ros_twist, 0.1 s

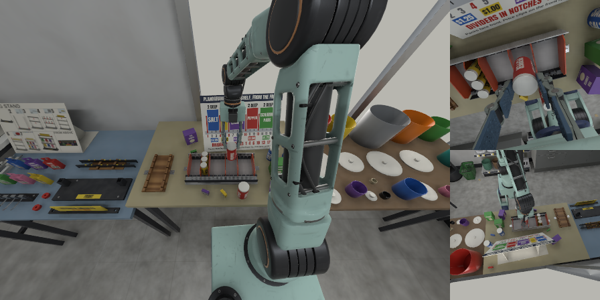R 434 71 970, -25 1 -97, -5 -100 0, 45. Base. Camera -4 130 1477, 62 -4 -78, -7 -100 0

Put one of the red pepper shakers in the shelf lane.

twist: {linear: {x: 0.019, y: -0.007, z: -0.104}, angular: {x: 0.00, y: 0.00, z: 0.00}}
gripper: {position: 0.040}
cmd_vel: {linear: {x: 0.000, y: 0.000}, angular: {z: 0.00}}
